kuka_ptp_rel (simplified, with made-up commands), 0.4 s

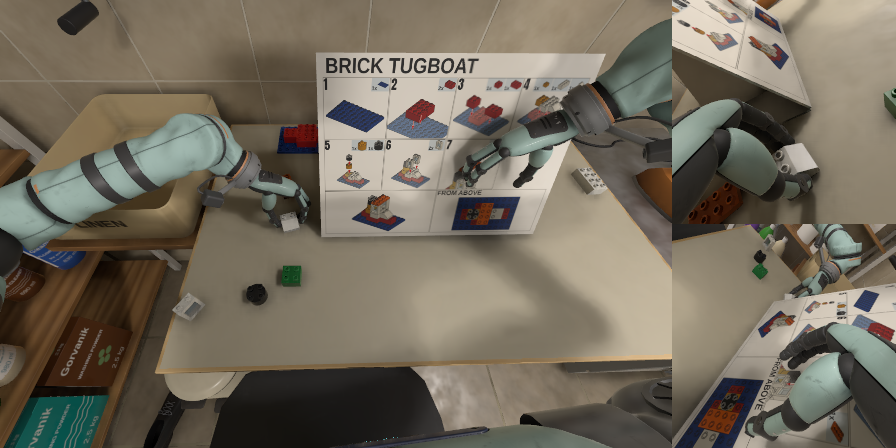R joints 31 79 -1 114 -97 102 107, 398 -299 1030, 0 0 -100, 17 99 0, 64, tips 12 0 105, 17 78 106, 3 77 106. L joints 68 50 -58 104 120 -72 4, 432 46 915, -25 -5 -97, -19 98 -1, 31, tips 13 -17 104, 18 -61 106, 4 -60 105. Torso joints 226. Base. Camera 145 -9 1336, 54 -7 -84, -11 -99 1

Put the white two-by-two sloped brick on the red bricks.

R: GRIP(64.5)
L: PTP_REL {A1 0.97, A2 0.82, A3 0.24, A4 0.66, A5 0.50, A6 -0.06, A7 1.63}
L: GRIP(13.7)
L: SET_thumb({thumb_x 1.1, thumb_y -6.9, thumb_z -1.7})
L: SET_index({index_x 0.1, index_y 4.7, index_z -1.7})
L: SET_middle({middle_x -0.2, middle_y 1.9, middle_z -0.7})
